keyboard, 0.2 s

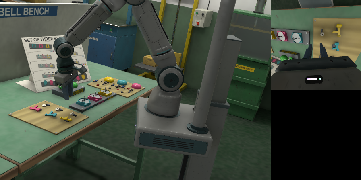R -214 512 1299, 13 97 22, -33 25 -91, 25. Base. Camera 595, 5 32 94, 99 -15 0

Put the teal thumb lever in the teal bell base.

> a21 f6 s41 i2 q1 l1
